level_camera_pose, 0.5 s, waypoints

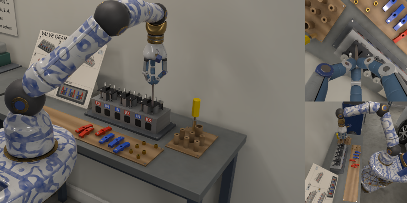R 24 516 1287, 0 100 0, -93 0 38, 2, tips 0 -8 147, 8 5 147, -8 5 147. Base. Camera 737, 2 43 90, 100 -4 0
R506629572500600500407500538002t500500500i500500500m500500500 B500500500

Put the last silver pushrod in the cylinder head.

R506639572500600500407500538000t500511494i485492491m514492491
